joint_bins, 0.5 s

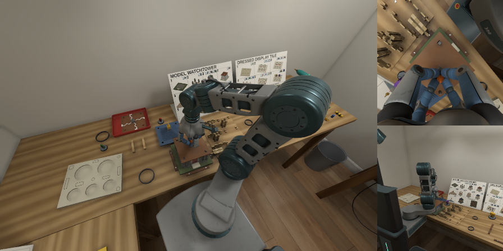R joints 59 -80 -18 139 0 59 -61, 348 -63 131, 0 0 -100, 13 99 0, 13, tips 0 -15 157, 16 0 157, 0 17 157, -16 0 157. Torso joints 537. Base. Camera 9 127 705, 57 -30 -76, -46 -89 0

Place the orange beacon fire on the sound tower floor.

127 128 131 132 128 121 128 0 128 127 129 128 128 128 128 128 128 128 128 128 128 128 128 128
